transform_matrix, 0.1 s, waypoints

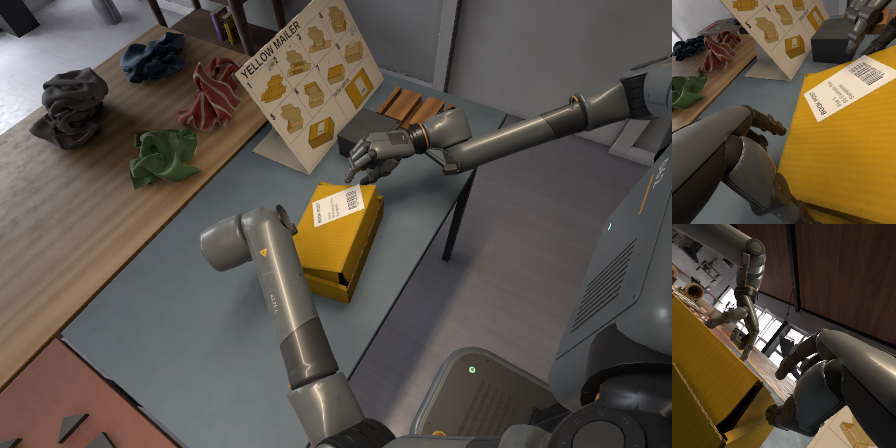R 556 -143 121, 47 52 -71, 47 53 70, 18, tips 16 22 124, 26 70 125, 6 44 75, -13 40 67. L 593 66 88, -29 -13 -95, -75 64 14, 71, tips 17 13 122, 29 -105 124, 6 -43 75, -13 -41 67. Base. Camera 230 311 794, 37 -41 -83, -83 -55 -10
right matrix: -0.742 0.474 0.473 0.556 0.670 0.528 0.522 -0.143 -0.002 0.704 -0.710 0.121; gripper: 0.018; thumb: 0.016 0.022 0.124; index: 0.026 0.070 0.125; middle: 0.006 0.044 0.075; ring: -0.013 0.040 0.067
left matrix: -0.590 -0.753 -0.291 0.593 -0.755 0.642 -0.131 0.066 0.285 0.143 -0.948 0.088; gripper: 0.071; thumb: 0.017 0.013 0.122; index: 0.029 -0.105 0.124; middle: 0.006 -0.043 0.075; ring: -0.013 -0.041 0.067
base: 0.000 0.000 0.000

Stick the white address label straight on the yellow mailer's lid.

right matrix: -0.745 0.477 0.466 0.556 0.667 0.534 0.519 -0.143 -0.001 0.698 -0.716 0.120; thumb: 0.017 0.023 0.123; middle: 0.006 0.044 0.074
left gripper: 0.070; thumb: 0.016 0.013 0.121; index: 0.029 -0.106 0.123
